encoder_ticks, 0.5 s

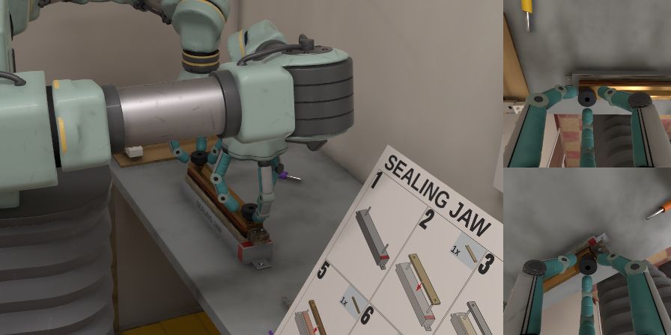R joints 93 0 -101 93 -116 95 27, 431 88 83, 0 0 -100, -80 -60 0, 37, tips 0 -27 146, 23 13 147, -23 13 147. L joints 84 61 -89 126 -129 107 -16, 390 283 83, 0 0 -100, 67 -74 0, 37, tips 0 27 146, 23 -13 146, -23 -13 147. Torso joints 381. Base. Camera 132 -972 688, 24 86 -44, 97 -25 4
3111,2052,904,3104,731,3124,2351,37,0,-27,146,23,13,147,-23,13,147,3000,2741,1036,3485,577,3264,1861,37,0,27,146,23,-13,146,-23,-13,147,381,0,0,2048

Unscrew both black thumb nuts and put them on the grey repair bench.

3037,2060,998,3102,603,3255,3152,38,0,-27,146,24,13,147,-23,13,147,3096,2741,917,3484,632,3180,1045,37,0,27,146,23,-13,146,-24,-13,146,379,0,0,2048
